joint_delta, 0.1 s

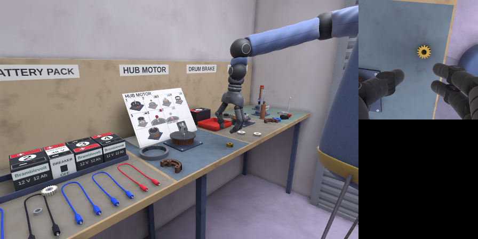R joints 96 23 -105 110 -71 -3 -28, 693 21 109, 8 9 -99, -90 -42 -11, 43, tips 0 -34 176, 15 32 178, -15 32 178. Torso joints 714. Base. Camera -86 535 386, 92 -31 -25, -33 -95 -2

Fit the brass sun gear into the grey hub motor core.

R522473443466509546531501i500501500m500501500 T501 B500500500
